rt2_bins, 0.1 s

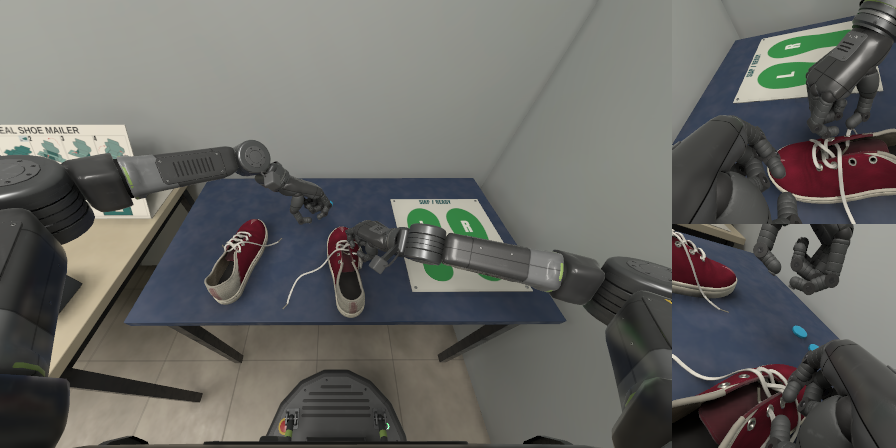R 453 -55 83, 10 26 -96, 80 56 24, 5, tips 18 33 107, 18 62 108, 7 43 74, -10 40 66, -21 39 59. L 499 56 153, -28 -15 -95, -47 88 0, 6, tips 17 -32 107, 18 -62 108, 6 -44 74, -10 -40 66, -21 -39 59. Base. Head 0 46. Camera 100 0 603, 66 0 -75, 0 -100 0

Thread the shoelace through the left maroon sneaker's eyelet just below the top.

0 128 128 128 128 128 128 241 128 128 128 128 128 128 128 128 128 128 128 128 128 128 128 128 128 128 128 128 128 241 128 128 128 128 128 128 128 128 128 128 128 128 128 128 128 128 128 128 128 128
